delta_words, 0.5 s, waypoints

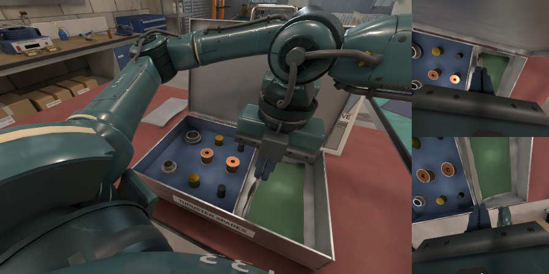R 105 250 197, 0 100 1, 91 0 -42, 2. L 186 251 367, 4 99 12, 91 2 -42, 2. Base. Head 43 40. Camera 418, 0 64 77, 100 0 0

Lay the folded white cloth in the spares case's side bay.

R right 70 down 89 near 32 tipaway 0 open 1 L right 70 down 89 near 33 cw 1 tipright 1 open 1 B500500500 E500500
